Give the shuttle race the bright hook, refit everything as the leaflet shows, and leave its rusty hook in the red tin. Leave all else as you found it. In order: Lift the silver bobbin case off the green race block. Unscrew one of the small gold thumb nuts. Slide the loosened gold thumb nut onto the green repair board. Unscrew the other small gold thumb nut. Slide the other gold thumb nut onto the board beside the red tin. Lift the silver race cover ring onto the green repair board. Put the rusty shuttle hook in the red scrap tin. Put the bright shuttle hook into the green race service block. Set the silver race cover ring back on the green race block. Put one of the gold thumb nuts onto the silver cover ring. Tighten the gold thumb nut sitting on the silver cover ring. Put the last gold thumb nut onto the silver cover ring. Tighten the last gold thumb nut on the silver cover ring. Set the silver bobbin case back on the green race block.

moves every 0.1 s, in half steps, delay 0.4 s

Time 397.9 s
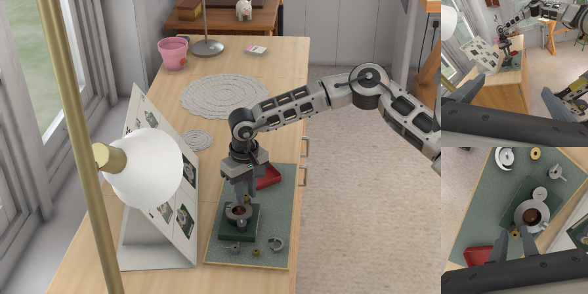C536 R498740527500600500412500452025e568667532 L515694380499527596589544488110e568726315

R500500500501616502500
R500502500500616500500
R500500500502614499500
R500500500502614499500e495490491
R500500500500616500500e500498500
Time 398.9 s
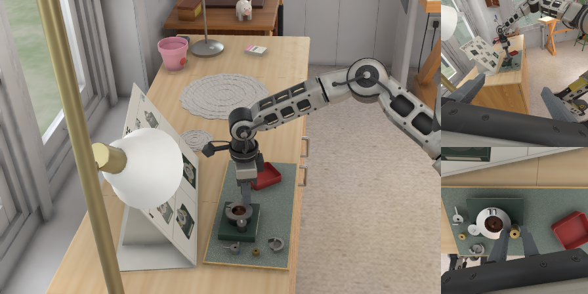C536 R498740527501600500504500600025e566661526 L515694380499527596589544488110e568726315

R499498498500614500500
R500500500500616500500e501502502
R500500500500616500500e502502504
R501502502500616500500e502504504
R500500500500616500500
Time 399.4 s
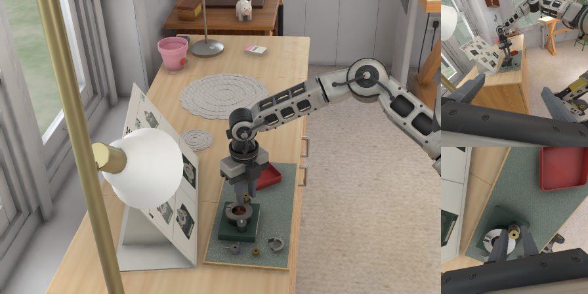C536 R498740527500600500589499546025e566661526 L515694380499527596589544488110e568726315

R500500500500616500500e499498498
R500498500502606499500
R501500502500568500500e499498498
R499500498501526502500
hold
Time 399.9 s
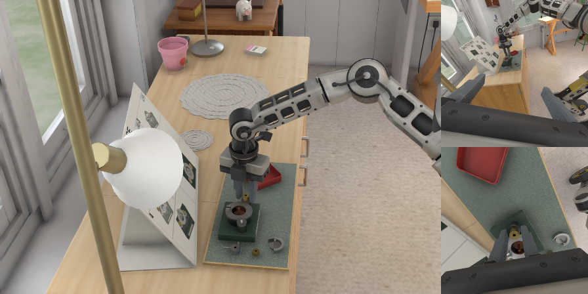C536 R498741528501600500583499444025e566661526 L515694380499527596589544488110e568726315

R500500500
R500498500499500498475
hold
hold
hold
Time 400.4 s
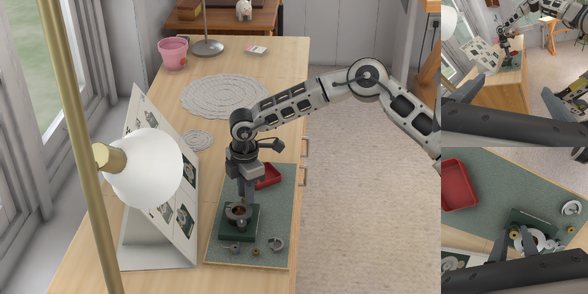C536 R498741527500600500545500411025e566660526 L515694380499527596589544488110e568726315

R500500500500492500500
R500500500500452500500
R500500500500410500500
R499500498500390500500
R499500498500386500500e508518519
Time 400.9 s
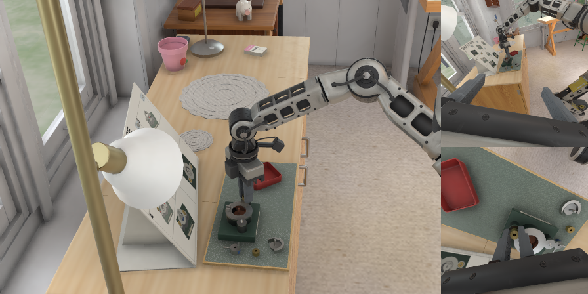C536 R498740528501600500545500410015e565660525 L515694380499527596589544488110e568726315

R499500498498386501500
R499500498497386499500
R501500497499386498500
R501500497500386500500
R502500499499386498500e505520513
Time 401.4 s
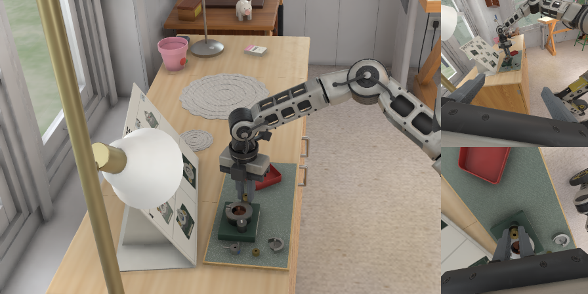C536 R498740528501600501594500465015e566663528 L515694380499527596589544488110e568726315

R502500499499386498500
R502500499499386498500
R502500499499386498500
R502500499499386498500
R502500499499384498500
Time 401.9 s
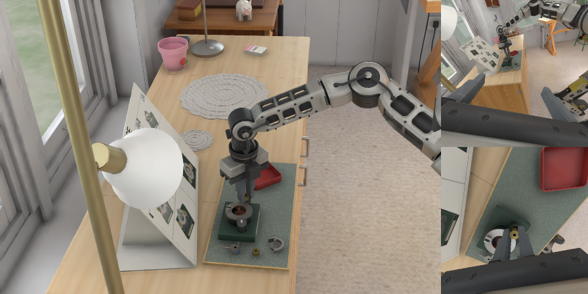C536 R498740528500600501577499563015e567667531 L515694380499527596589544488110e568726315

R502500499499384498500
R502500499499386498500
R500500500499386498500
R501500502499386498500e497494495
R501500502499386498500
